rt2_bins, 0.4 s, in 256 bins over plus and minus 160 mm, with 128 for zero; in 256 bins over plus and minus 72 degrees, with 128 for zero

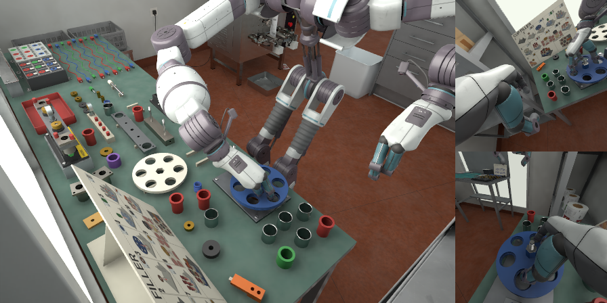R 565 359 50, -46 0 -89, 0 100 0, 52, tips 21 8 153, 21 105 155, 9 56 79. L 416 598 227, 0 1 -100, -100 -9 0, 38, tips 23 -18 143, 22 -99 145, 9 -54 93. Base. Camera 1019 753 710, -48 -57 -67, -78 62 3

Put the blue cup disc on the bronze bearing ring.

0 128 128 113 128 128 128 176 128 128 128 128 128 128 128 128 128 128 128 128 128 128 128 174 128 128 128 128 128 128 128 128 128 128 128 128
